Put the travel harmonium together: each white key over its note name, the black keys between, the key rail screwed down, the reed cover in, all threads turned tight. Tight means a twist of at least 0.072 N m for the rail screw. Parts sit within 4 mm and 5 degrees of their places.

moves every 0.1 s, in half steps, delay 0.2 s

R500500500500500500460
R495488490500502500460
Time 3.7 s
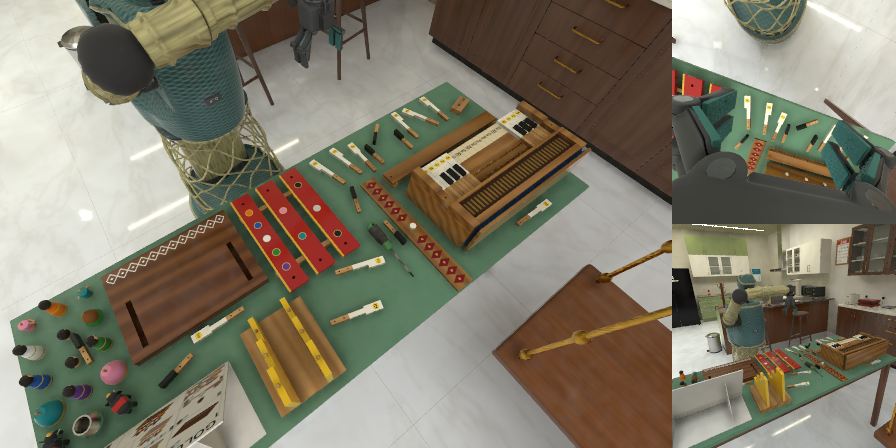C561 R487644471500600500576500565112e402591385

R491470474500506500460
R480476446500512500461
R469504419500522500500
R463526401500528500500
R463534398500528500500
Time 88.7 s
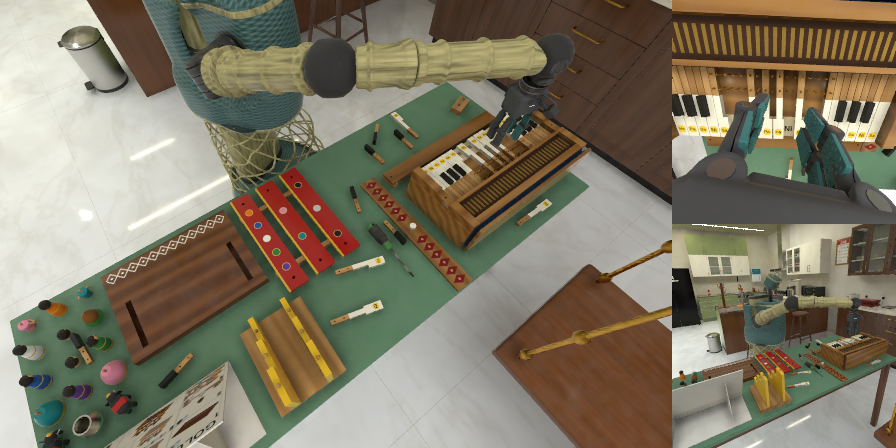C561 R616669417501600500406501466048e496607400

R425510419501530502500
R426512421501528502500
R427512420500528500500
R428510422500528500500
R428510422501528502500
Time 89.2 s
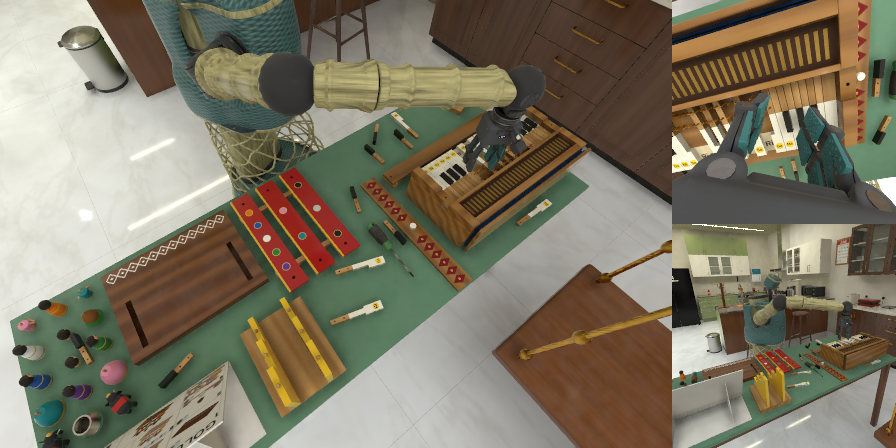C561 R596672395500600501400500493048e476603383

R428510422501528502500
R428512422499530503500
R428510422498530501500
R429510424500528500500
R428512422501528502500
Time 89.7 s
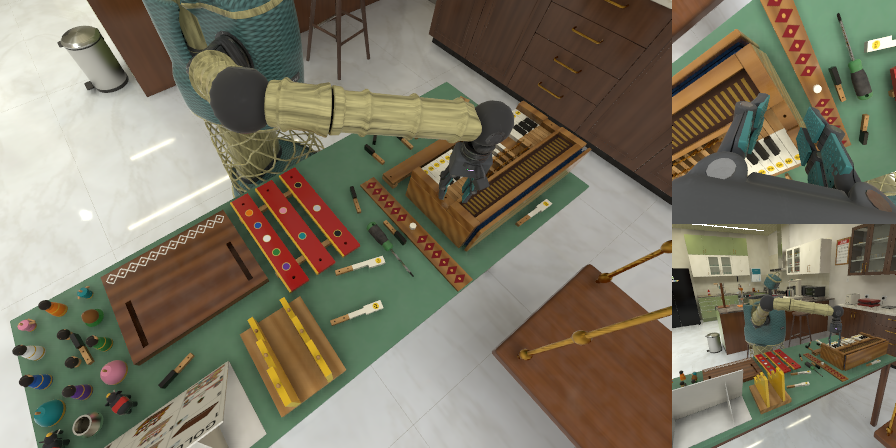C561 R576676373500600500402500520048e456602371

R428512422501528502500
R429512424499528503500e434514471
R428510422498530501500e434514473
R428510422500530500500
R429510424501528502500
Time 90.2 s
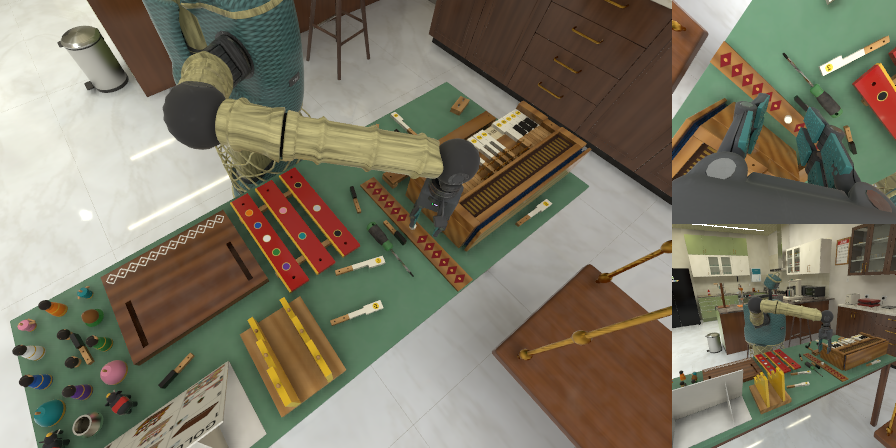C561 R556679351500600500411500546048e437604363

R429512424499528503500
R428510422498528501500
R428510422498528501500
R428512422499530503500
R431512424501530502500
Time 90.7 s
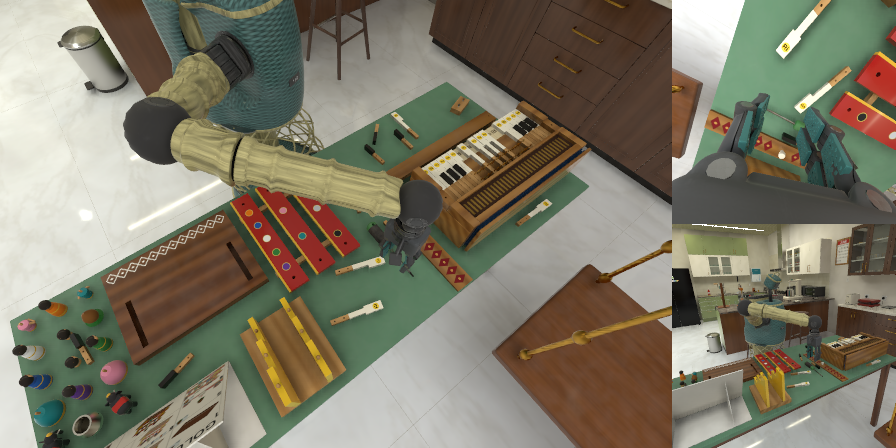C561 R536682329501600500427500569048e420607358

R431520425500528500500
R433532431498528501500
R451550450498526501500
R470564471498522501500
R487560488498516501500
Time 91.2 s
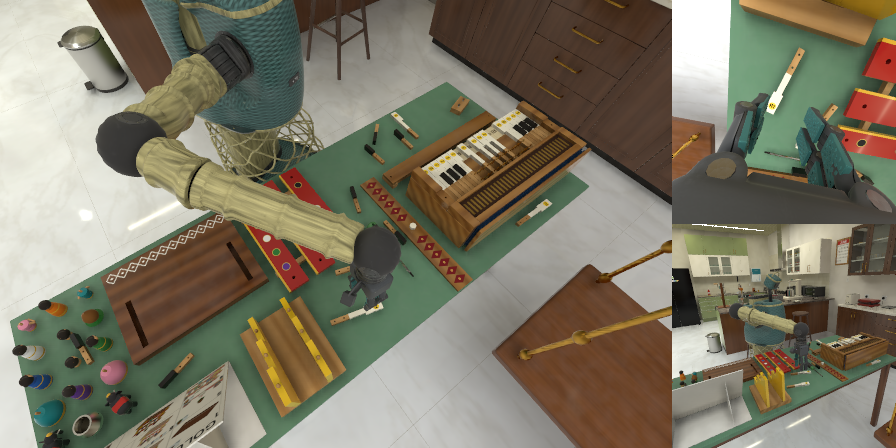C561 R517688308500600501449500586048e407613354

R497544497
R501520502500502500500
hold
hold
hold
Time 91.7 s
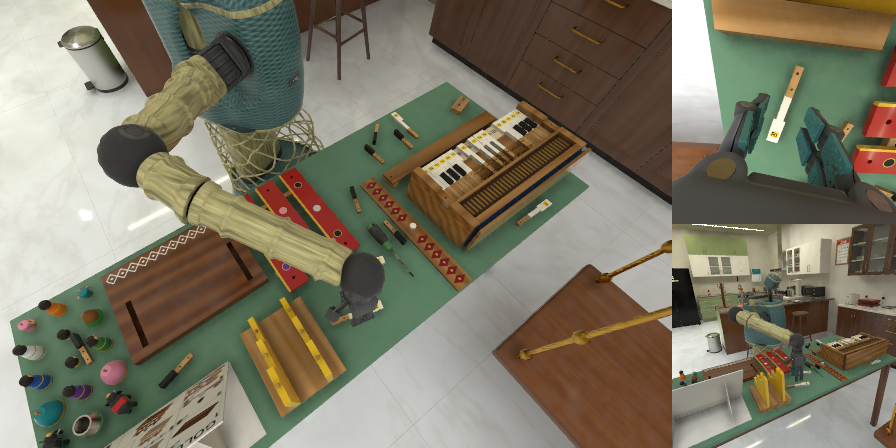C561 R513701304500600500460500592048e406617353

hold
hold
R503498501
hold
hold
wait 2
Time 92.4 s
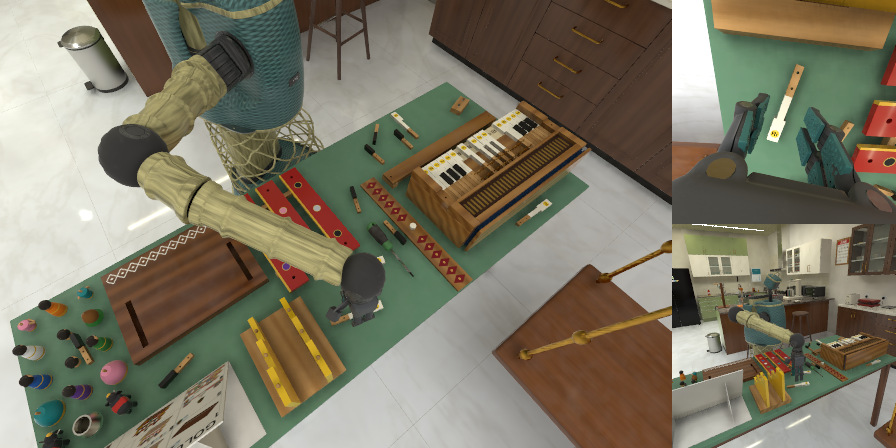C561 R513701304500600500460500592048e406617353

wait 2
R500520504500504500484
R500544506500506500500e502520493
R502556506500506500500
R501552504500506500500
R500540504
R501526502
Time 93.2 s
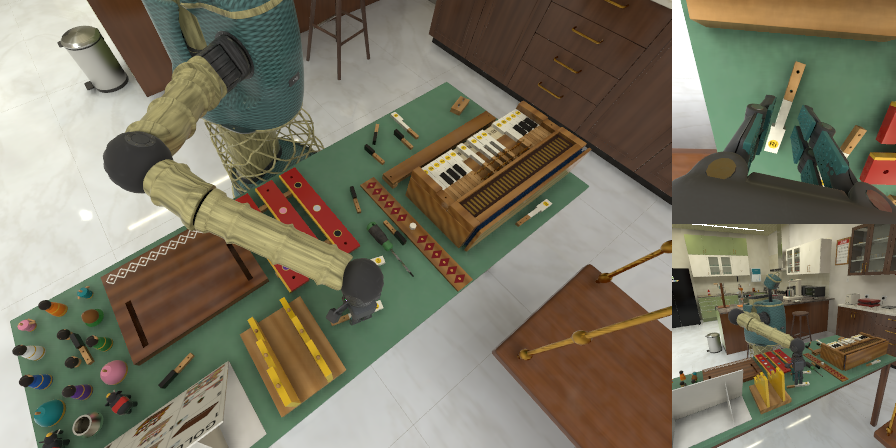C561 R513710304500600501464499593032e407620352

R501514502
hold
hold
R501496502498500501474
hold
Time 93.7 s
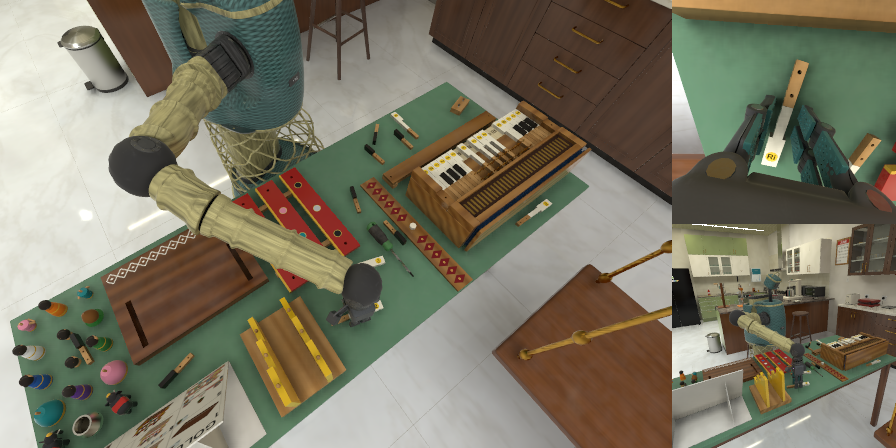C561 R513716305500600501465499594032e408623351

R500498500500500500500
hold
hold
hold
R501468502500496500500
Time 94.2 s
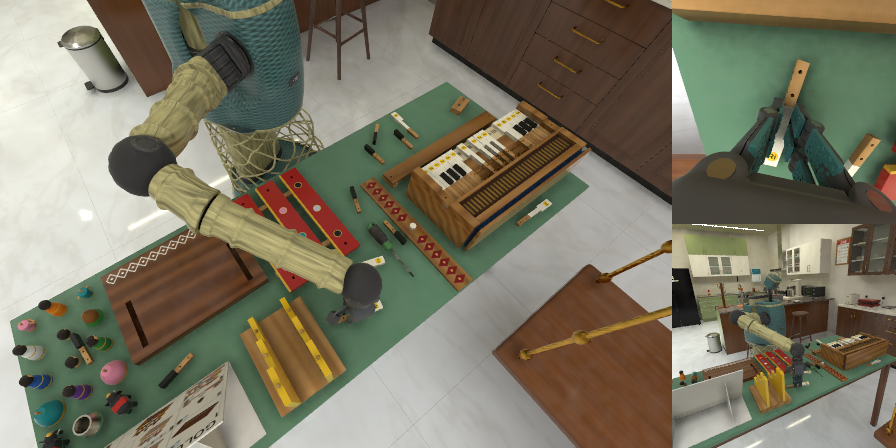C561 R513716305500600500465500594012e408622351

R501436502500492500500
R501410504500482500500
R504400505500472500500
R512398515500466500500
R524406529500466500500
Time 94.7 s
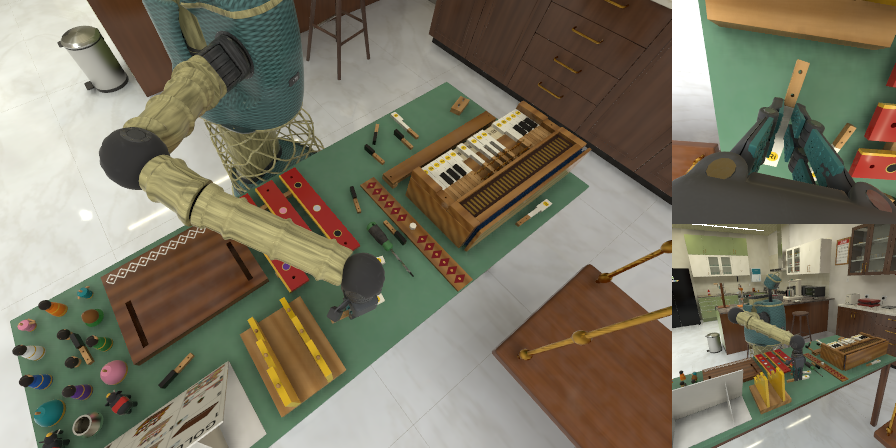C561 R513701305500600500455500590012e406619352

R545428551501466502500
R558454570501466502500
R568476579500466500500
R567486582500466500500
R567488582500466500500
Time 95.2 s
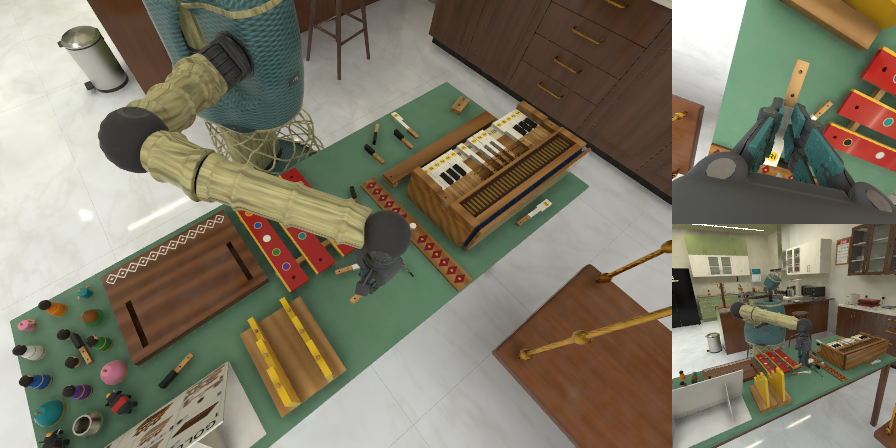C561 R524682318500600500429500570012e410610356

R570490583502468499500e550492509
R570490583502468499500
R569490581502466499500
R570490583500466500500
R570490585499466498500
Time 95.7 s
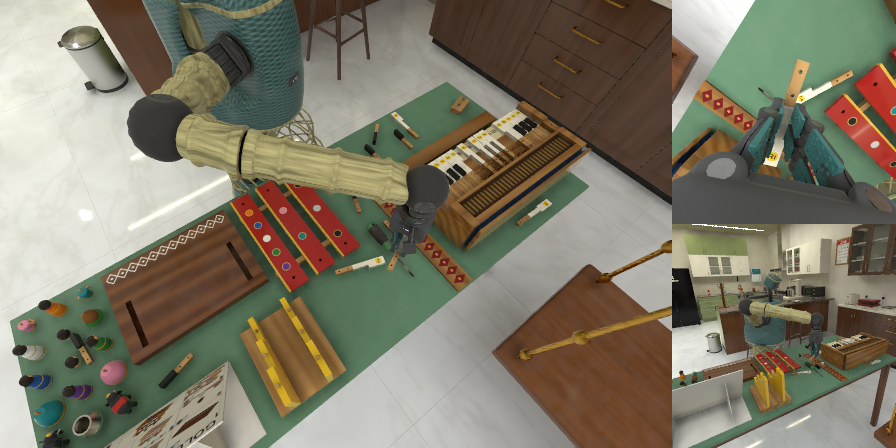C561 R543679340499600500410499544012e423606359

R568490584501466497500
R567490582502466499500
R569490581500466500500
R570488583500466500500
R568490584502468499500
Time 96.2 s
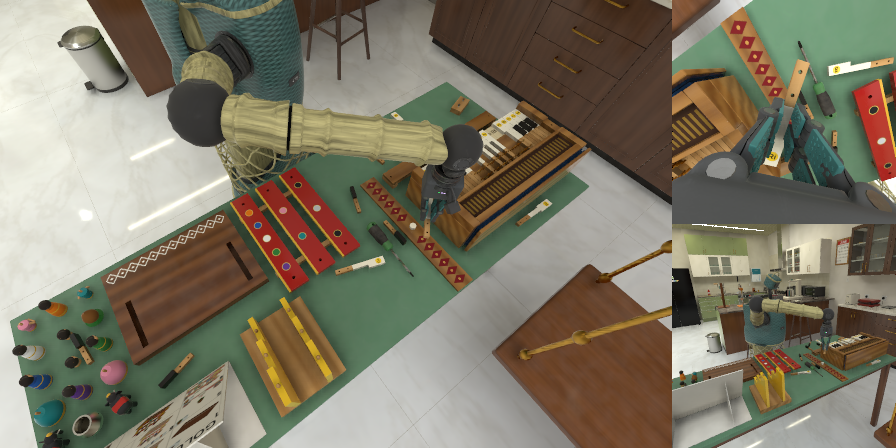C561 R562677363499600500401499513012e441603365

R567490582501468497500
R569490581499466498500e567506530
R569490581500466500500
R570492583500466500500
R570490583499466498500
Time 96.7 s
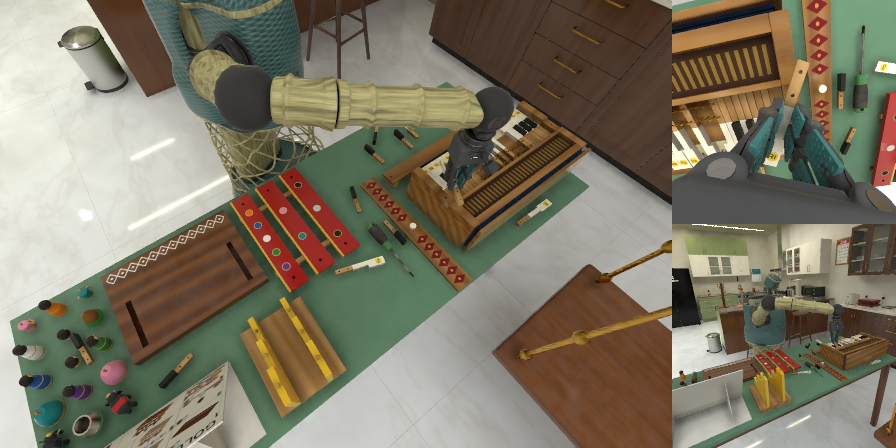C561 R580674386499600500402499481012e460602373

R567492582499466498500
R566498580502468499500
R558518568502470499500
R544534554499474498500
R524542529499482498500
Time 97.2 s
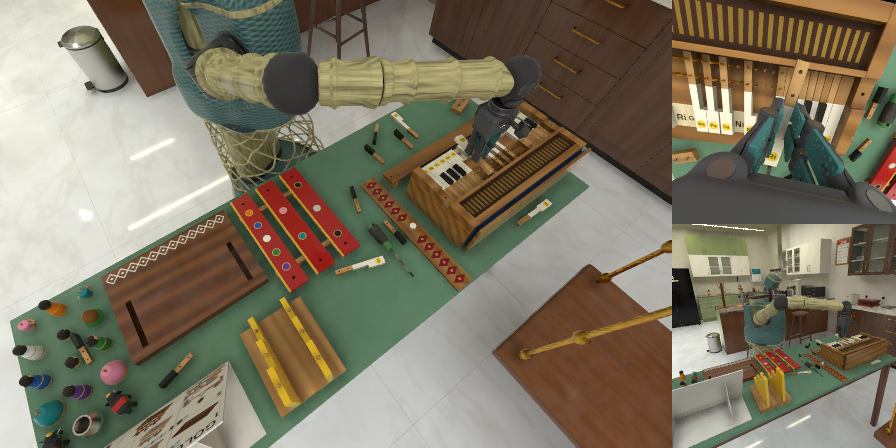C561 R599673408499600500413499451012e480604385

R508536510500490500500
R500522500
R499508503
hold
R500498500
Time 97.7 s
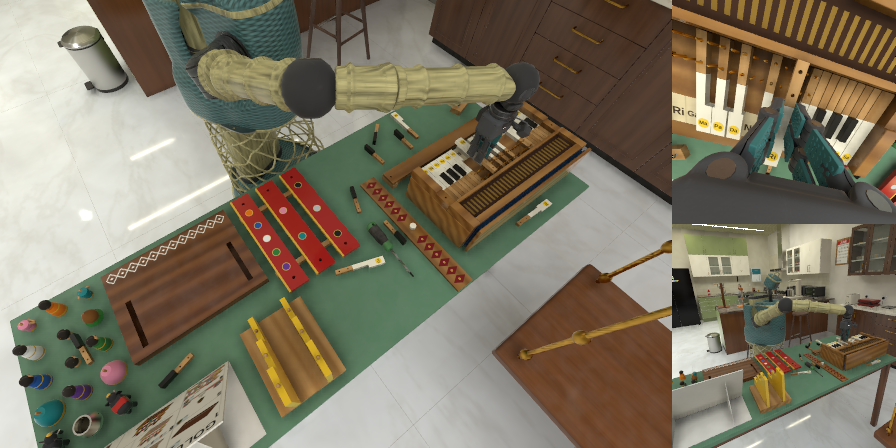C561 R604682413499600500419499441012e487609389

R499498496
hold
hold
hold
hold
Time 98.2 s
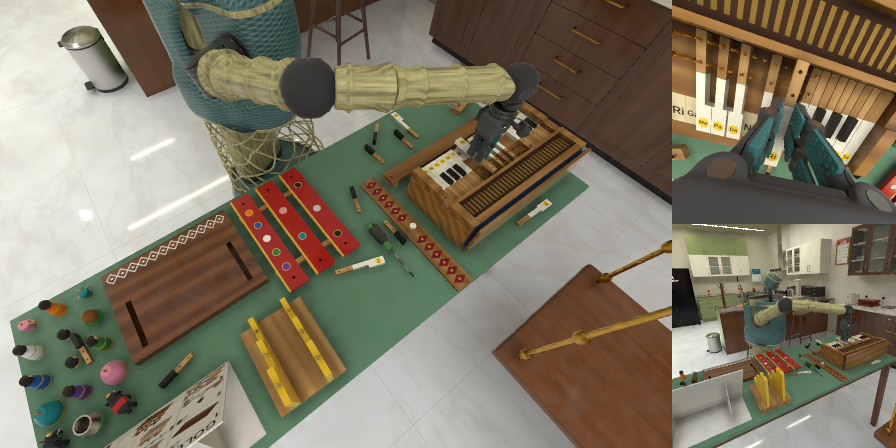C561 R603681413499600500419499441012e487609389

hold
hold
R500500500
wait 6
R499502503499500498500
R499506503
R501510502
R500512500
R500512500
R500510500
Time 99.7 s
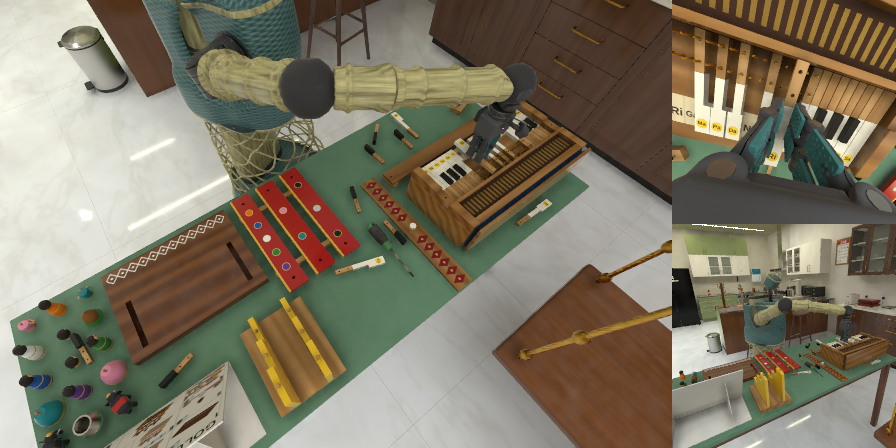C561 R603683413500600499419500441012e487609388

R500510500
R500510500502498499500
R500508500503498503500
R500506500506500504500
R501510502506500504500
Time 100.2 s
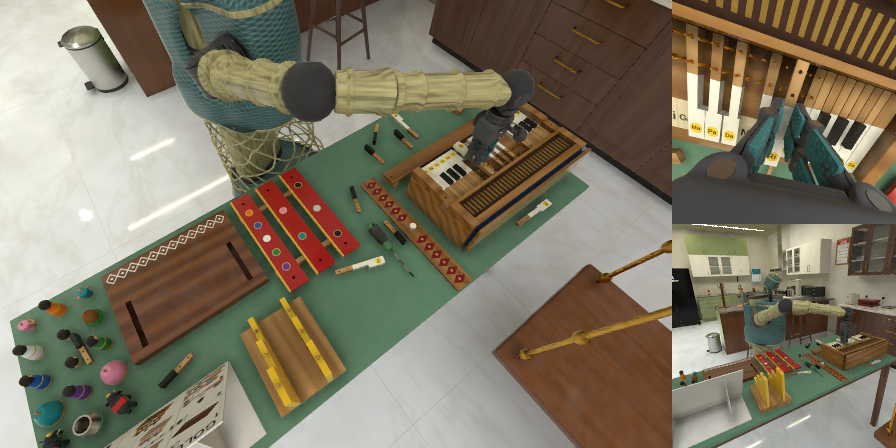C561 R604686413500600500420500440012e487611388

R500510500
R500508500500500500500
R501504502497500497500
R499504503494500496500
R498502501494500496500
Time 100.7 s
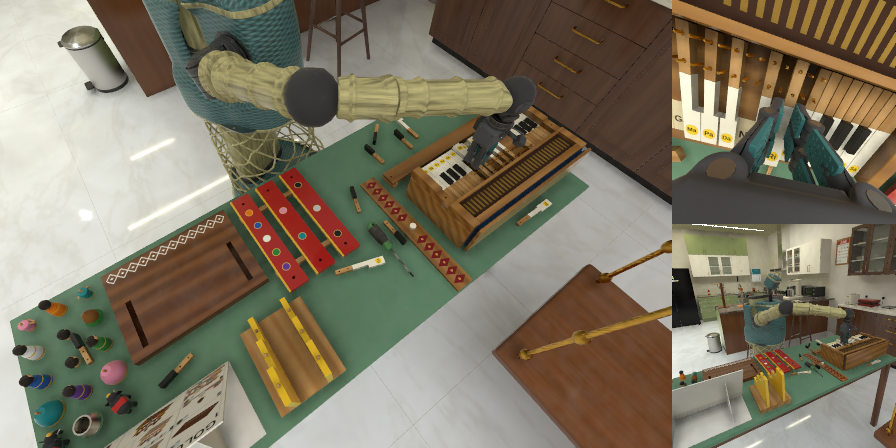C561 R604688413497600503420500440012e488613387

R500500500495500498500
hold
hold
hold
R498500501500500500510
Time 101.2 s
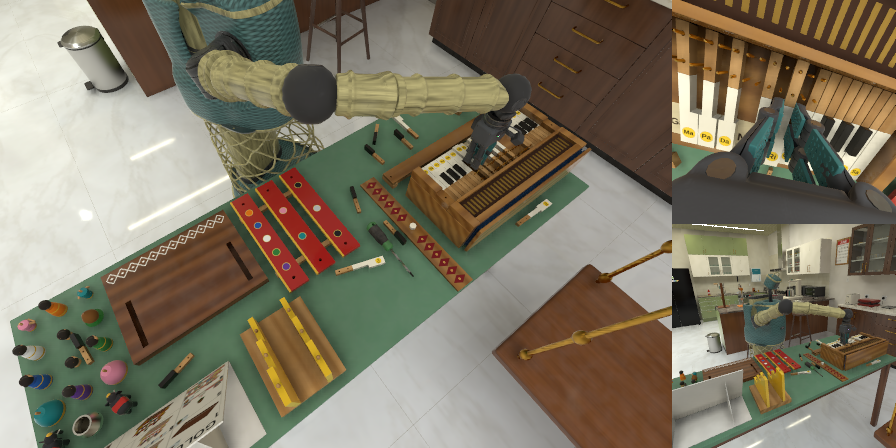C561 R604689413500600499420499440012e487612388

R498500501500500500506
hold
hold
R501500502
hold
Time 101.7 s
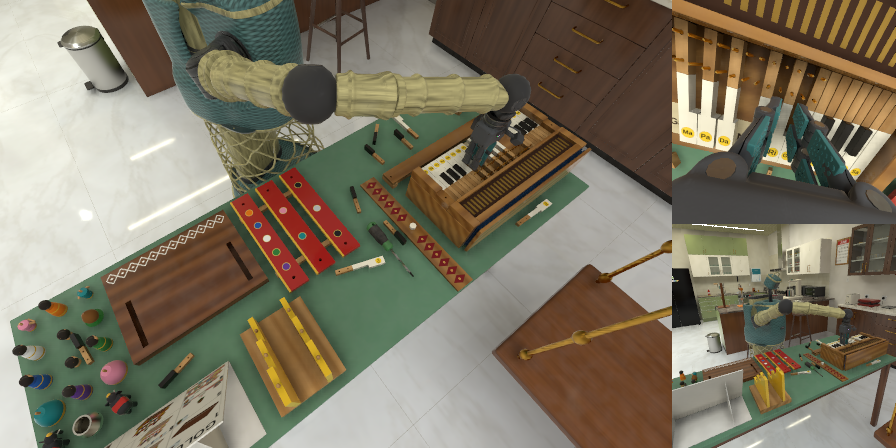C561 R603689413500600499420499440019e487612388

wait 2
R500470500500504500500
R499438498500510500500
R492418495500522500500
R480418486500532500529
R462438467500536500500
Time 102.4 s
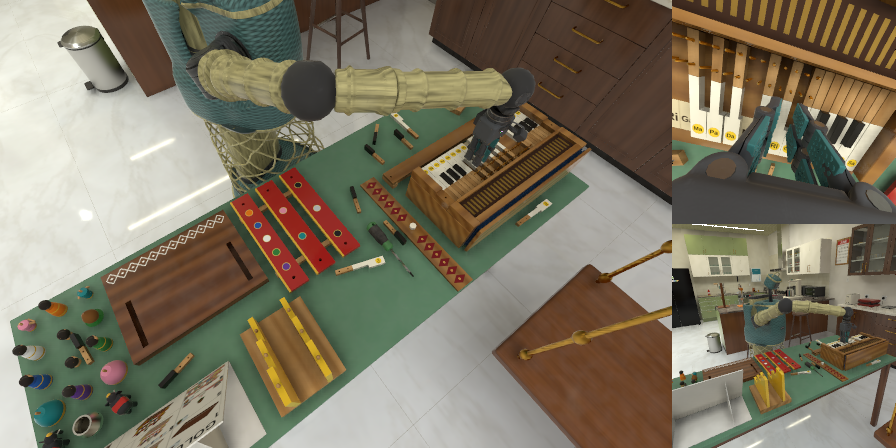C561 R603683413500600499418499443019e486609388

R444464453500538500500
R434490444500538500500
R434506444500536500500
R432514444501536502500
R429514441501536502500
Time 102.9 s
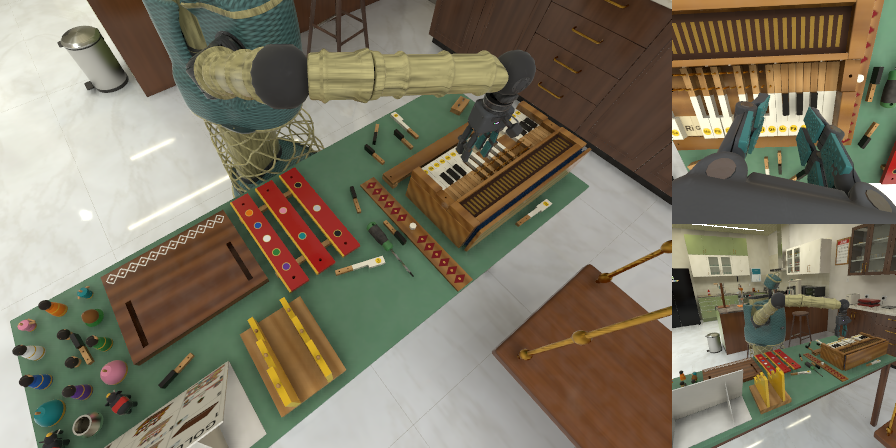C561 R592669403501600499403500474048e473599384

R430514439501536502500
R431514441501538502500
R431514442500538500500
R431514442500536500500e430504467
R431514441501536502500
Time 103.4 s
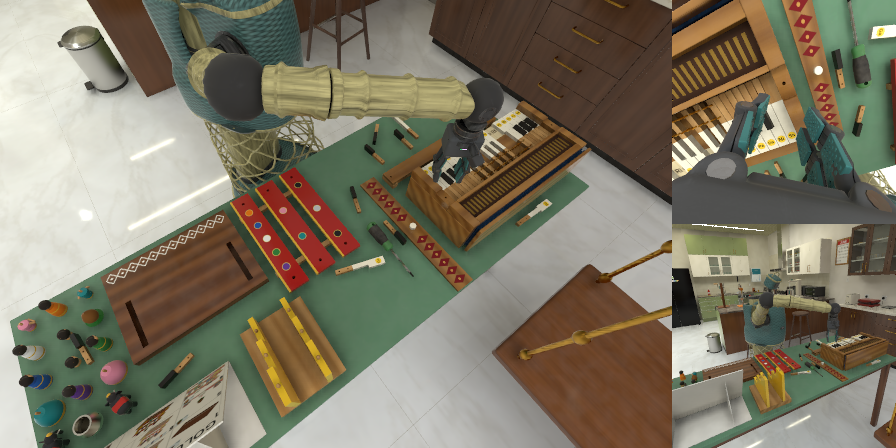C561 R573674387500600500400500509048e454597374

R431516442501536502500
R431514442500536500500
R431512442500536500500
R431512442501536502500
R431516442499538503500
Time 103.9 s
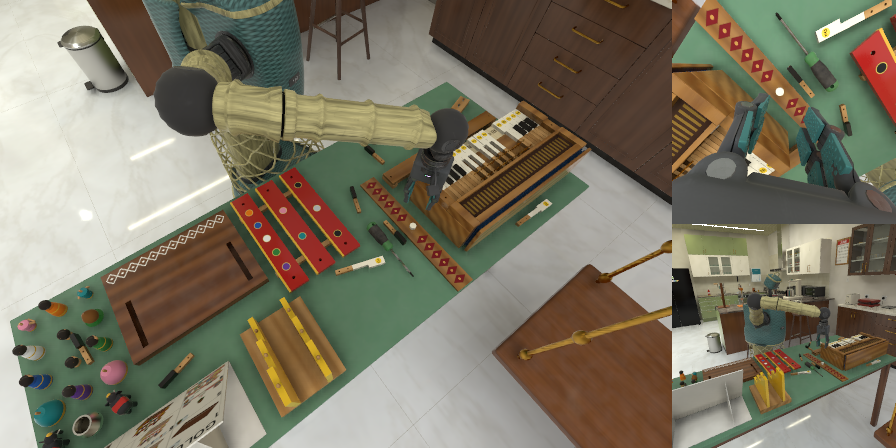C561 R554678370500600500410500543048e435598366

R431514442498538501500
R431514442500536500500
R431514442501536502500e437518485
R432518444501536502500e439520486
R435524446499536503500e442518488
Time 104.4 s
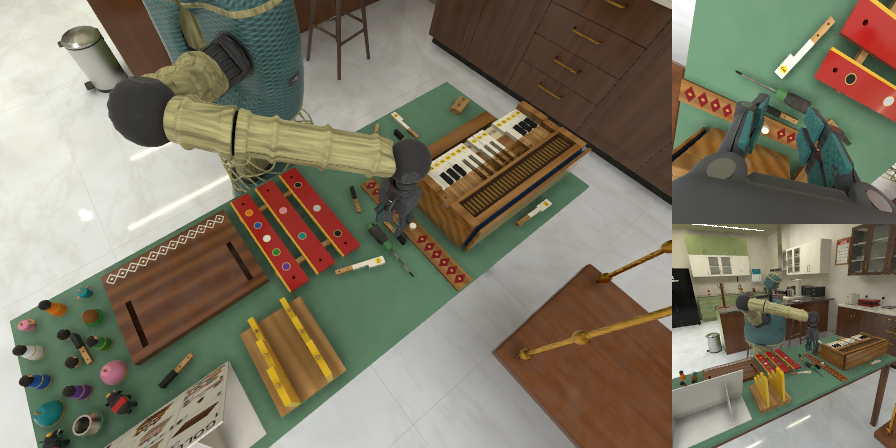C561 R535682354501600500430500572048e416600361

R441534450498536501500
R455552461500536500500
R469566475501532502500
R486560490499522503500
R497542499498512501500
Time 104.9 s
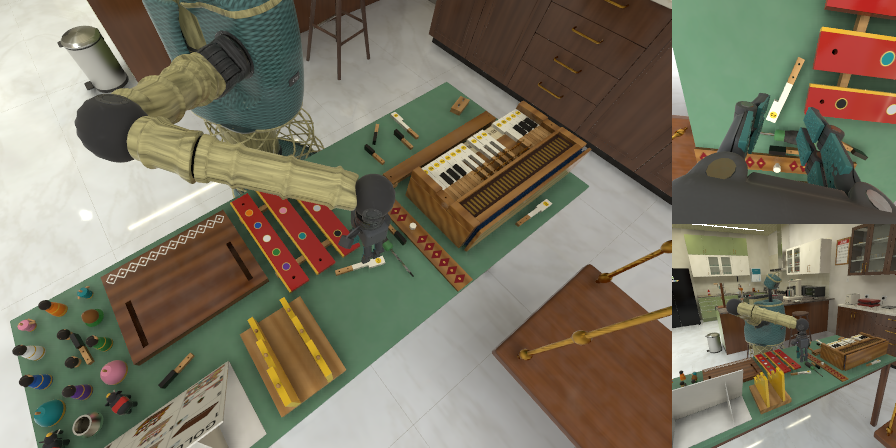C561 R518691339501600501459500591048e402606357

R501520502
hold
hold
hold
hold
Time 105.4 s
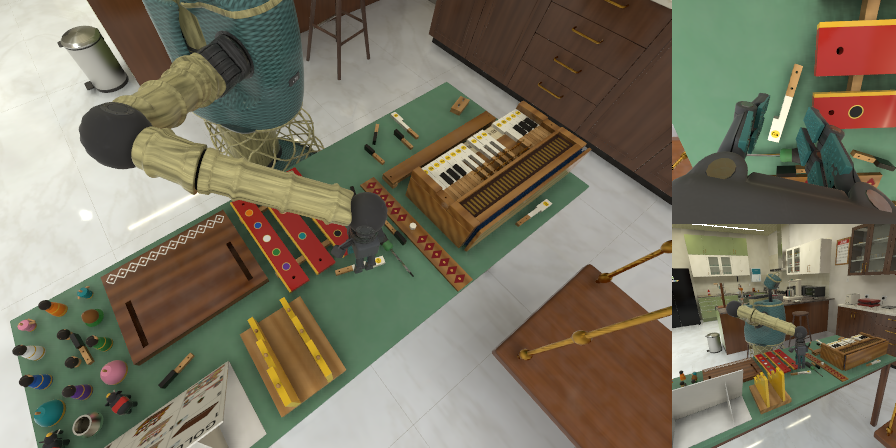C561 R516701338500600500470500595048e402608356

hold
R501500502
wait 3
R500520504500500500484
R498542507500498500500
R498554507
R500552504
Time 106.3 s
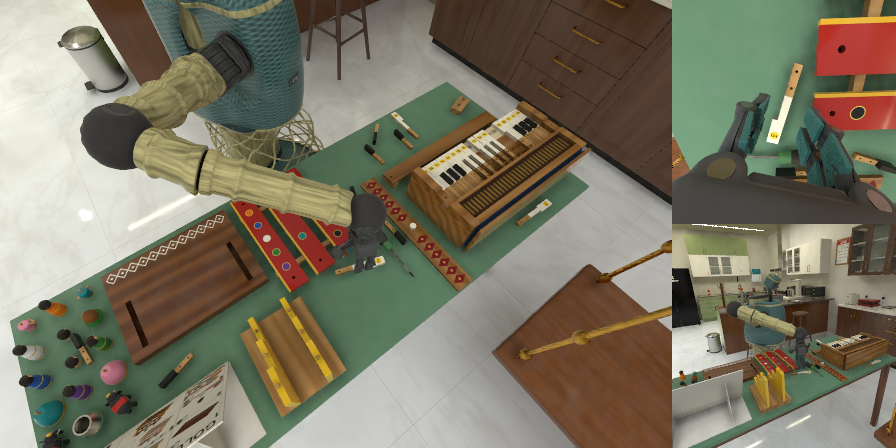C561 R516704339500600500469500595041e403609356

R500542504
R499528503
R499514503
hold
hold
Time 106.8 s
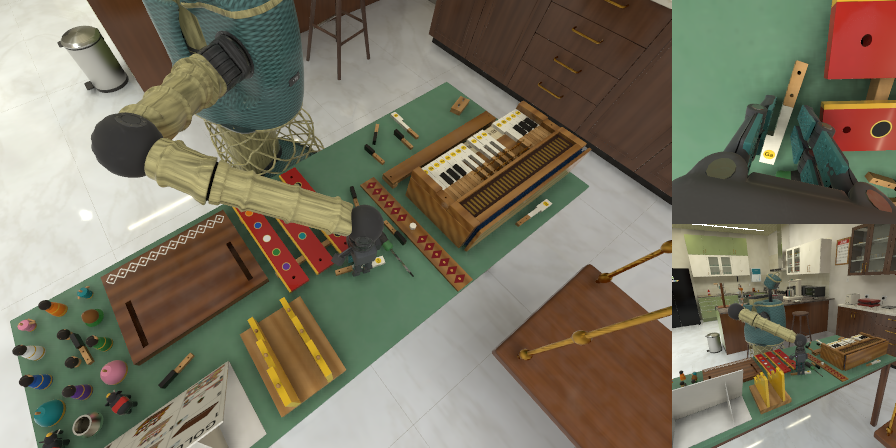C561 R516715339500600500469500595032e405612355

R500498500500500500475
hold
hold
hold
hold
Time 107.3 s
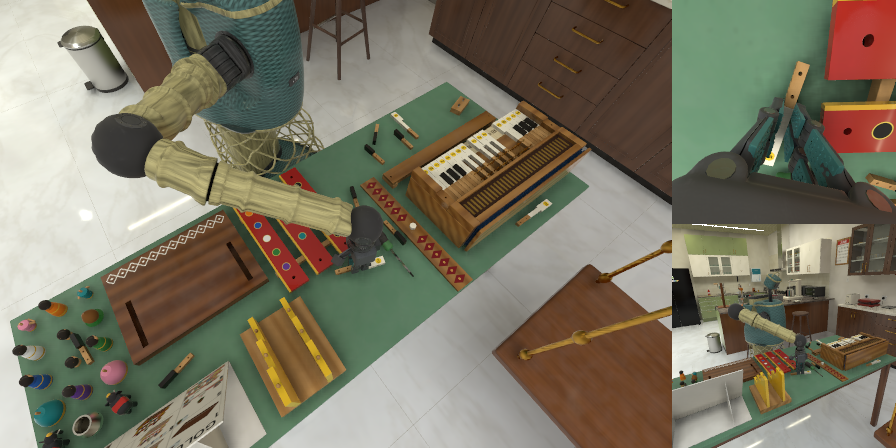C561 R516716339500600500469500595012e405613354

hold
R501470502500496500500
R501438502500492500500
R501410502500482500500e478482508
R503398501500472500500
R503394501500468500500
R506394504501468502500
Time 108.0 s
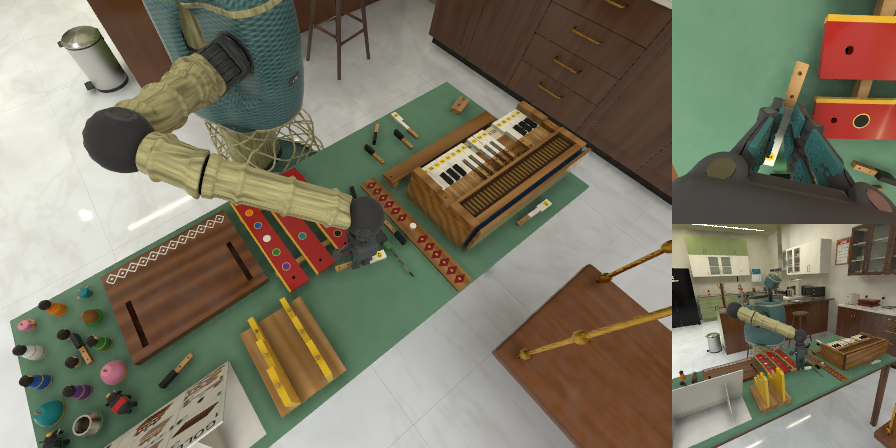C561 R516704339500600500462500592012e402610356

R522400518501468502500
R540416532500468500500
R561446550498468501500
R576474561500468500500
R583494567500468500500e579488511
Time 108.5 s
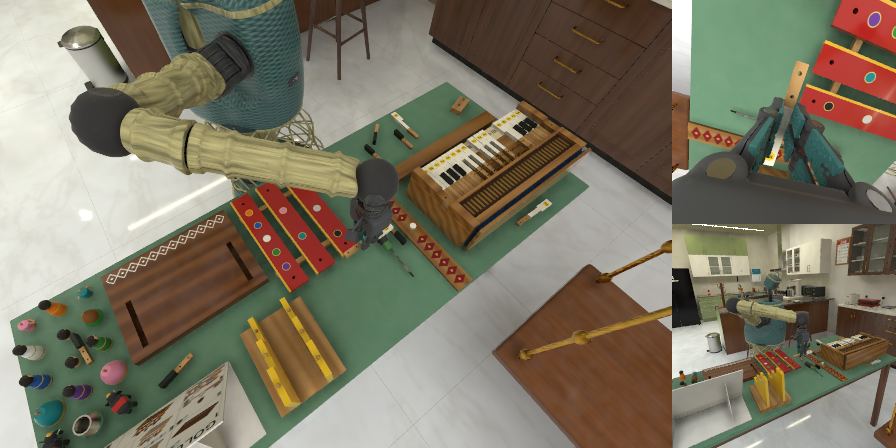C561 R520677343500600500436500577012e402602359

R583502567500468500500
R583504567501468497500
R586502568501468497500
R584502569499468498500
R586502568499468498500
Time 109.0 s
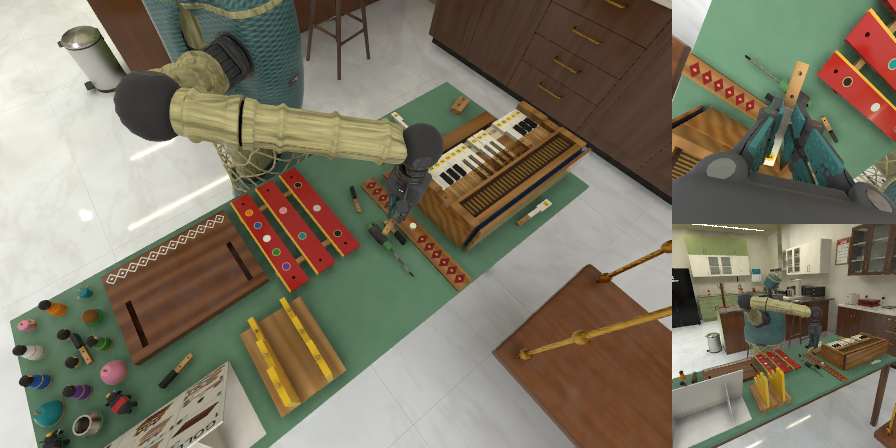C561 R542674360499600500415499553012e424597364

R586504568501468497500
R583504567502468499500
R580504566500468500500
R583504567499468498500
R583504567499468498500
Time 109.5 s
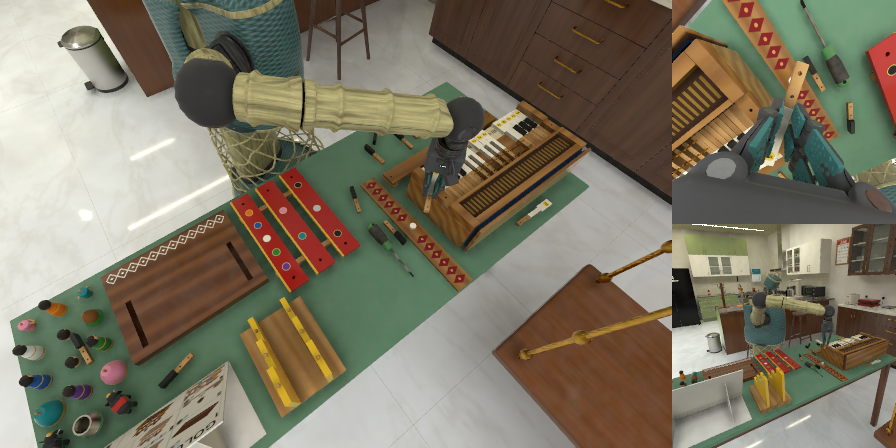C561 R566675379499600501403499525012e448597371

R583502567499468498500
R583502567501470497500
R583504567501470497500
R583504567499468498500
R583504567500468500500
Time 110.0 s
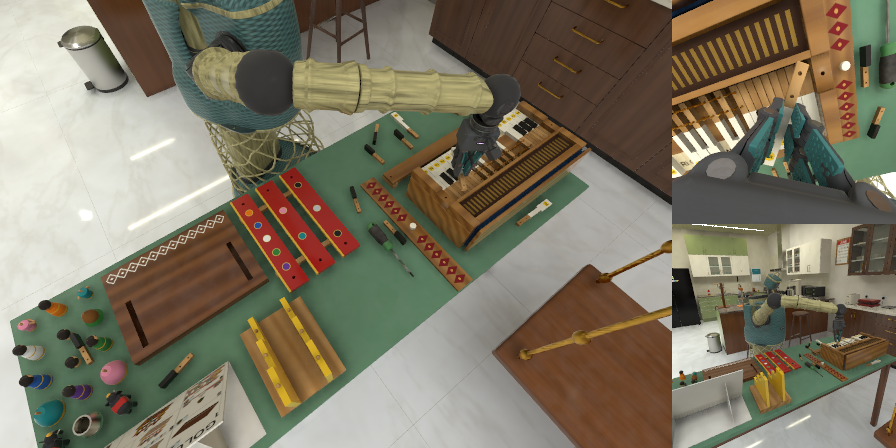C561 R588676398499600500400499494012e471600381

R583502567499468498500
R583504567499468498500
R583504567499468498500
R582504565499468498500
R576506561499470498500
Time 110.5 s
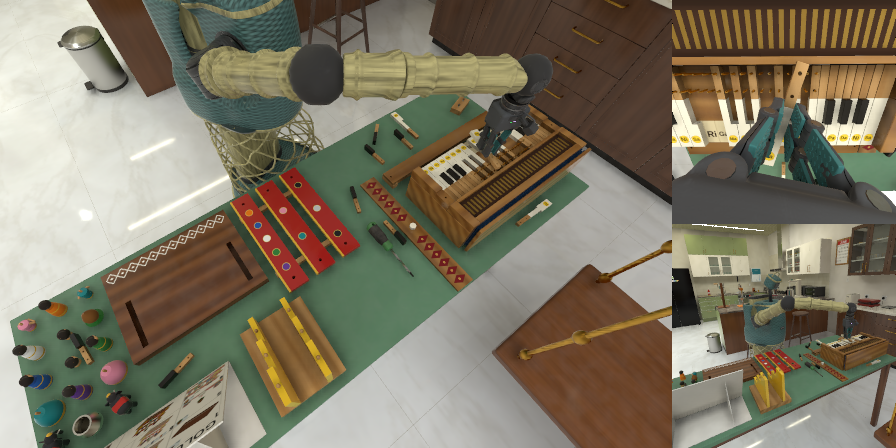C561 R611677417499600501407499464012e493607397

R567508554499476498500
R546514538499484498500
R527518522499492498500
R511512507499496498500
R503504503
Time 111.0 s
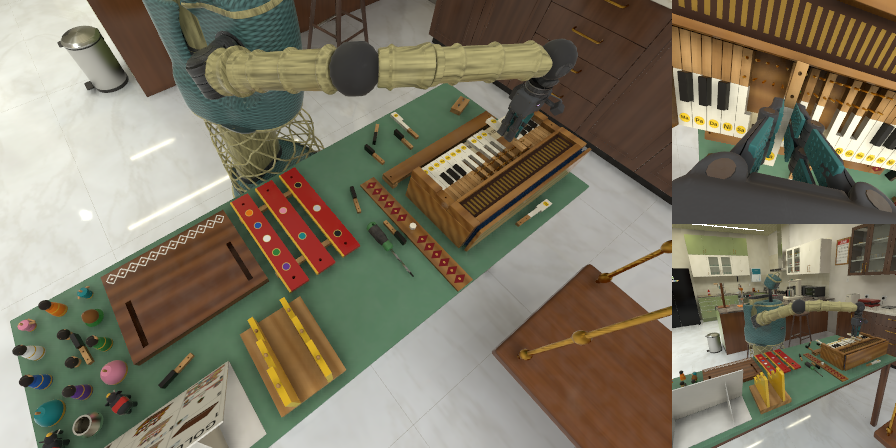C561 R630680432499600500418499442012e511617415

hold
hold
R499498496
hold
R499498496
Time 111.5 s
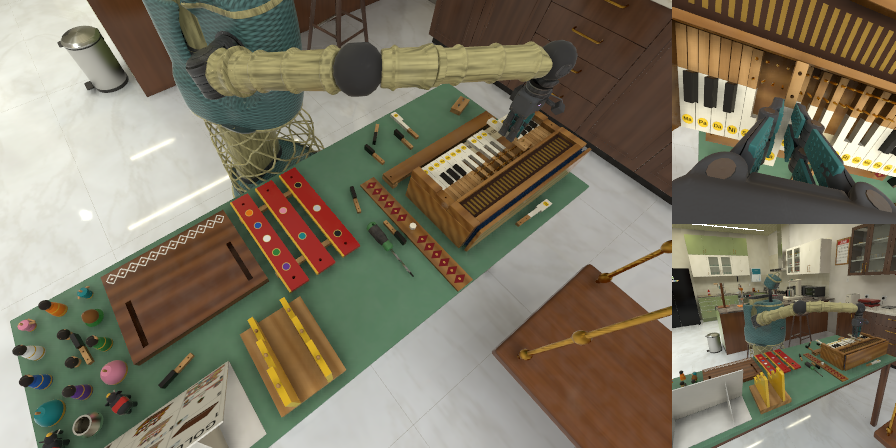C561 R632681433500600500419500441012e513618416

hold
R499500498
hold
hold
hold
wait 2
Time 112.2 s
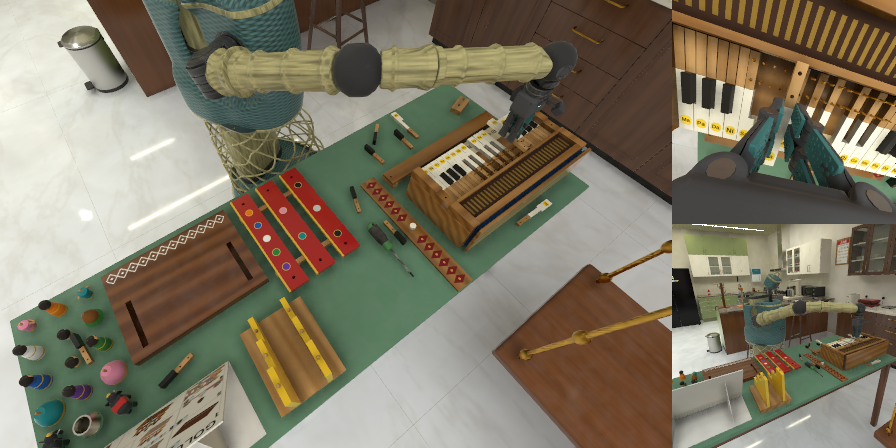C561 R631681432500600500419500441012e512618416

hold
hold
R500500504
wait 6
R501502502
R501506502
R501510502
R500510500
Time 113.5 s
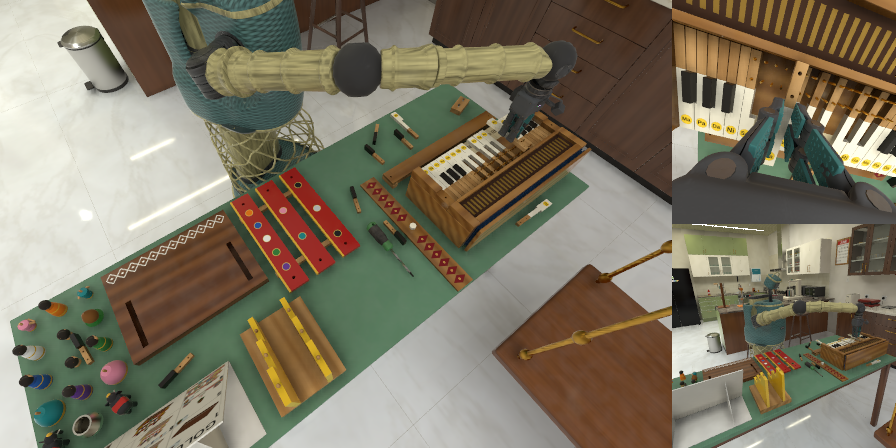C561 R631682433500600500419500441012e512618416

R498510501
R498510501
R500510500
R500512500
R500512500
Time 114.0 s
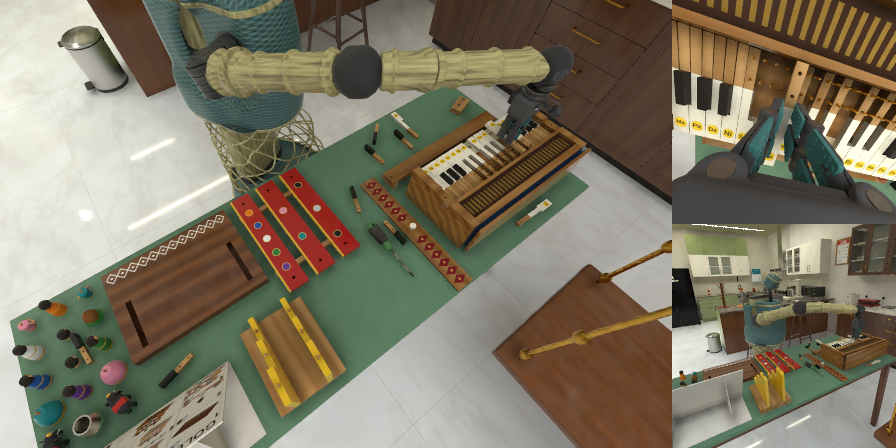C561 R631685433500600500419500441012e513620415

R500498500
hold
hold
hold
hold
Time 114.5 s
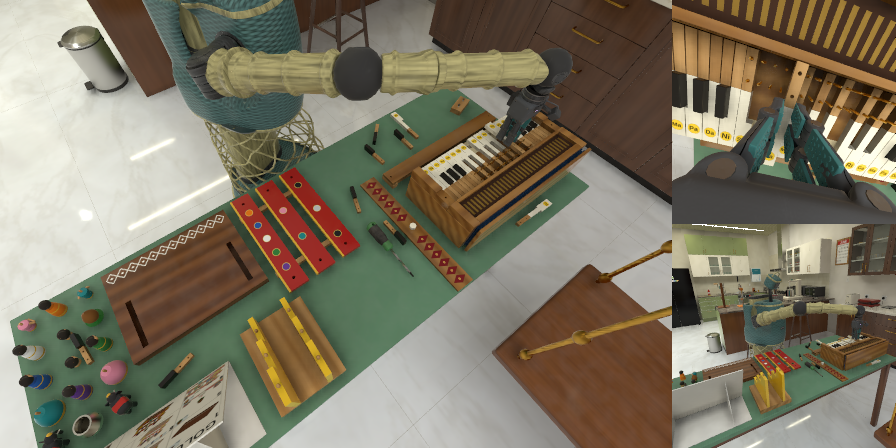C561 R631686433499600500419500441012e513620415

hold
hold
R500496500498502501500
hold
R499500503
R498506501
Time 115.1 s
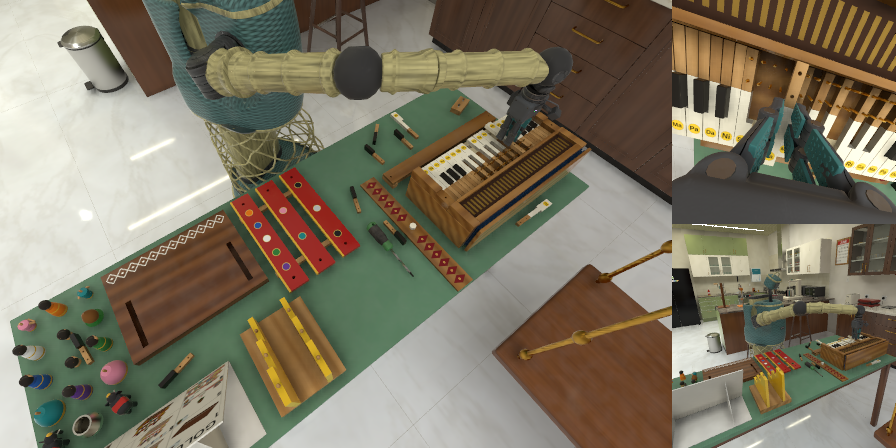C561 R631685433499600499419499442012e513620415

R500508500
R500508500
R500508500
R500508500
R500508500
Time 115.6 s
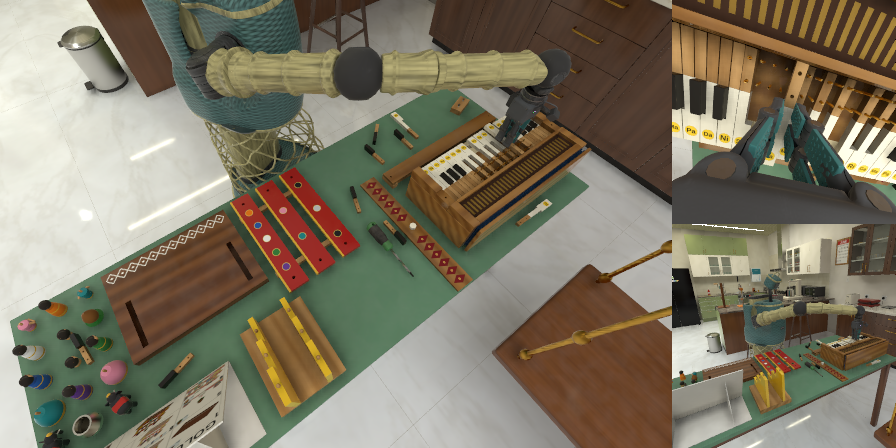C561 R631687433499600499419499442012e513620415

R498508501
R498506501500498500500
R500504500
hold
hold
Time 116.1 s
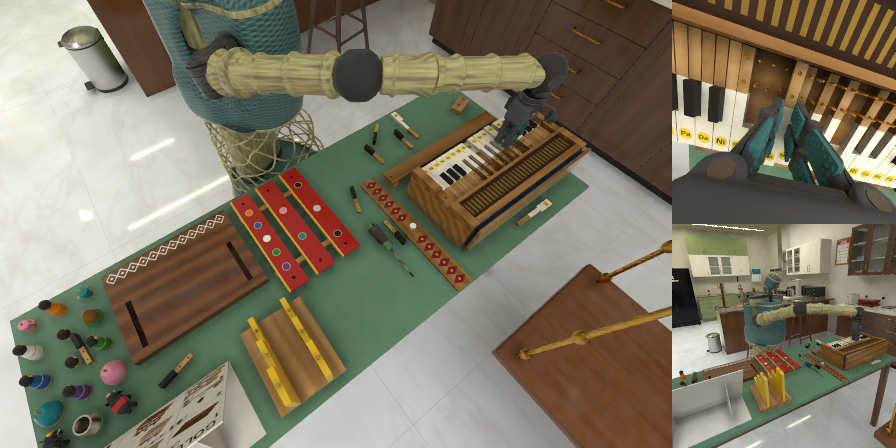C561 R631689433499600499419499441012e513621415

hold
R498500501500500500510
R500500500500500500506
hold
hold
hold
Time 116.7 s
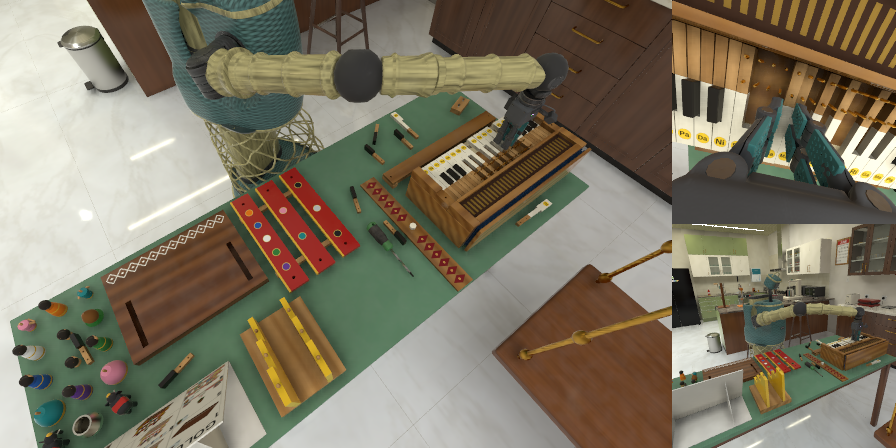C561 R631689433499600499419499441020e513621415

hold
R497468503
R492442507
R464440524
R435464544500500500529
R420494554
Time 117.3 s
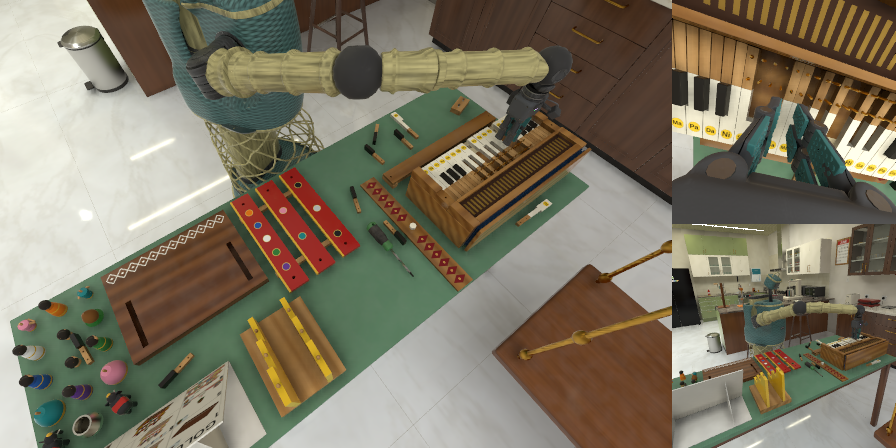C561 R631683434499600499419499441019e512618415

R415518558
R413532558
R413534558503502501500
R413534558
R413532558
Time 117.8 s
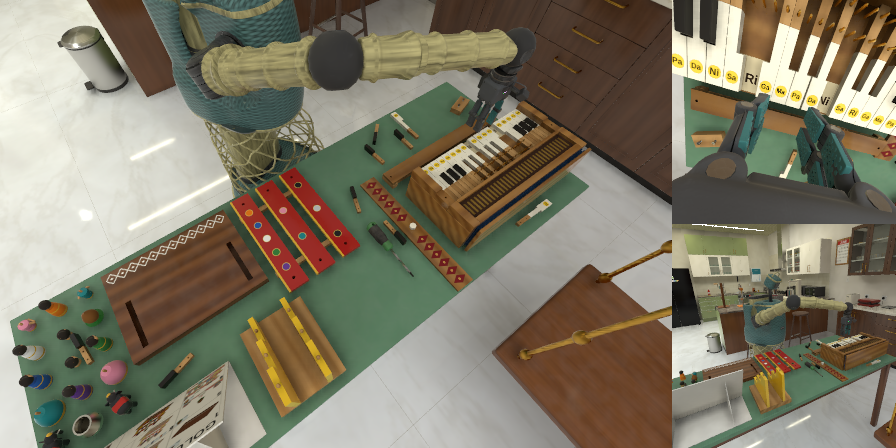C561 R610683448500600498419499441048e499605405

R413534558
R411534559
R411534559501502502500
R415532558
R420530556
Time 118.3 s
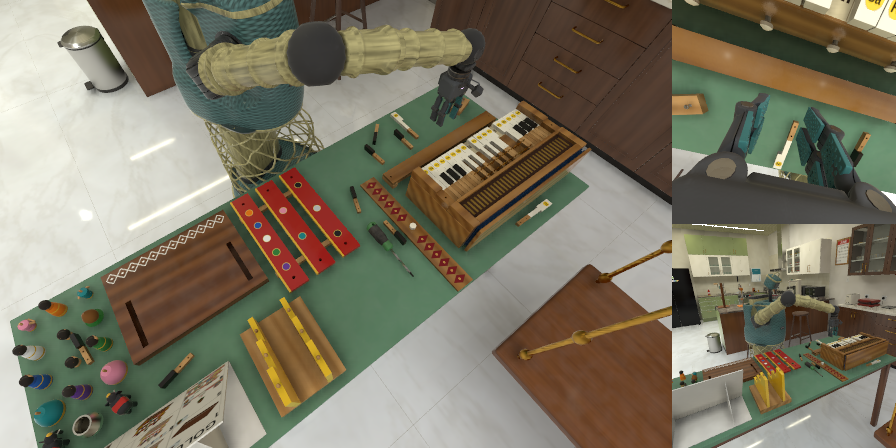C561 R586692463500600499419500442048e490598400

R429528550
R444522538
R463514527
R482508513
hold
